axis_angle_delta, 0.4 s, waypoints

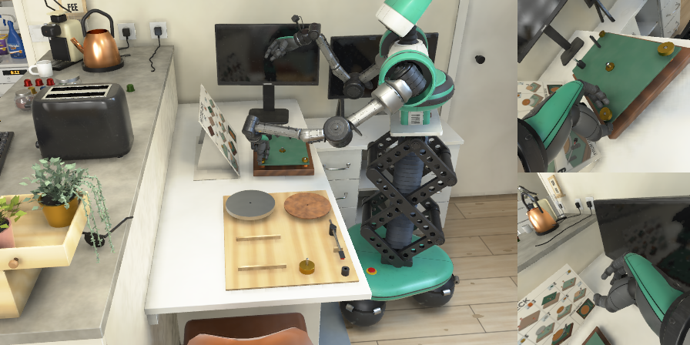R 604 -199 382, 59 50 -64, 65 -76 1, 20, tips 14 23 124, 15 71 126, 7 44 74, -10 40 66, -22 39 59. L 565 178 69, 0 -1 -100, 7 100 -1, 36, tips 12 -21 124, 24 -71 125, 6 -73 125, -10 -41 61, -22 -40 54. Base. Camera 184 1952 1034, 19 -85 -49, -98 -21 -2

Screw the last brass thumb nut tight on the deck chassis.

right position: 0.0 0.0 0.0; gripper: 2.0; thumb: 0.0 0.0 0.0; index: 0.0 0.0 0.0; middle: 0.0 0.0 0.0; ring: 0.0 0.0 -0.1; little: 0.0 0.0 -0.1
left position: 0.1 0.1 -0.1; rotation: 0.00 0.00 1.00 23.5; gripper: 3.6; thumb: 0.3 0.0 0.0; index: 0.0 0.0 0.0; middle: 0.0 0.0 0.0; ring: 0.0 0.0 0.3; little: 0.0 0.1 0.4
base: 0.0 0.0 0.0
